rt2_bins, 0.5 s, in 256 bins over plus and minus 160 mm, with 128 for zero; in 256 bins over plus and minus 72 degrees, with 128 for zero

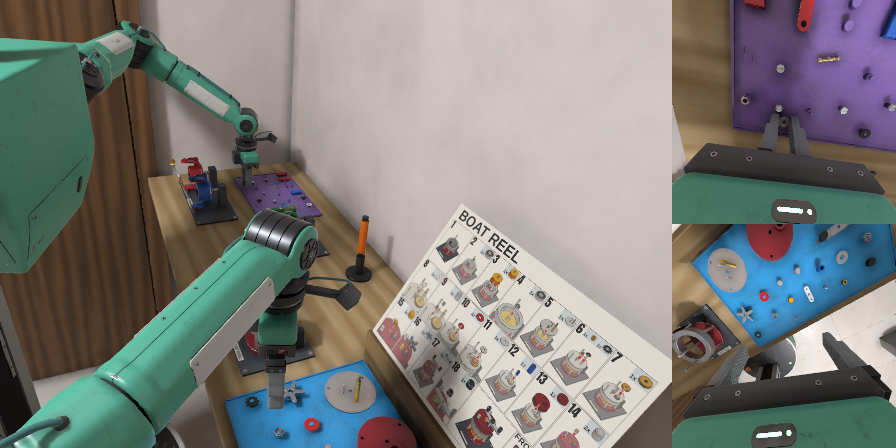R 517 -256 998, 0 0 -100, 0 -100 0, 110. L 380 700 817, 0 0 -100, 36 -93 0, 16. Base. Camera 530 -764 1536, 9 86 -50, 100 -6 8

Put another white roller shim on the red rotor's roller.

0 128 128 128 128 128 128 0 120 126 161 128 128 128 255 128 128 128
